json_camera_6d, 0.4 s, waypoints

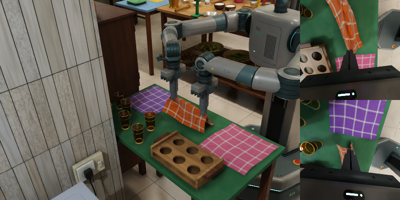R 123 -17 1527, 7 85 52, 76 -38 53, 3. L 250 58 1390, 6 85 52, 76 -38 52, 2. Base. Camera 1648, -7 -85 -52
{"right": {"position": [0.123, -0.017, 1.527], "rotation": [-0.646, -0.361, 0.673, 0.761, -0.379, 0.527], "gripper": 0.003}, "left": {"position": [0.250, 0.058, 1.390], "rotation": [-0.643, -0.366, 0.673, 0.763, -0.380, 0.523], "gripper": 0.002}, "base": [0.000, 0.000, 0.000]}

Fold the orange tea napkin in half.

{"right": {"position": [0.117, -0.043, 1.508], "rotation": [-0.646, -0.362, 0.672, 0.761, -0.381, 0.526], "gripper": 0.000}, "left": {"position": [0.245, 0.032, 1.372], "rotation": [-0.643, -0.362, 0.675, 0.763, -0.384, 0.520], "gripper": 0.005}, "base": [0.000, 0.000, 0.000]}
